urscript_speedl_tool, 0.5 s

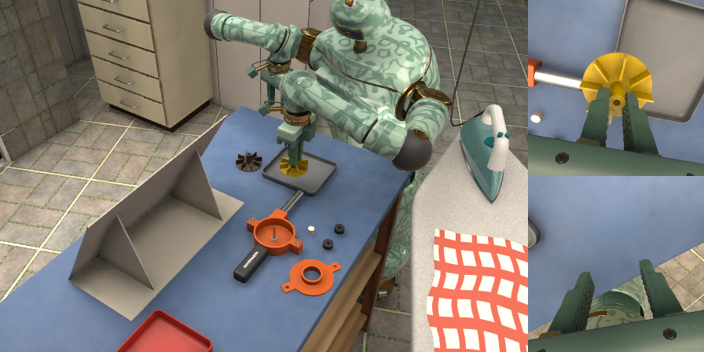R 40 809 1258, -1 100 -1, -63 0 78, 48. L 80 795 987, 1 100 -1, 54 0 84, 15. Base. Camera 1722, 0 66 76, 100 0 0

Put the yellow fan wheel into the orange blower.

speedl(in_tool([0.000, 0.000, 0.000, 0.00, 0.00, 0.00]), a=5) # right
rq_move(145) # right
speedl(in_tool([-0.062, -0.213, -0.001, 0.00, 0.00, 0.00]), a=5) # left
rq_move(255) # left
set_base([0.000, 0.000, 0.000])
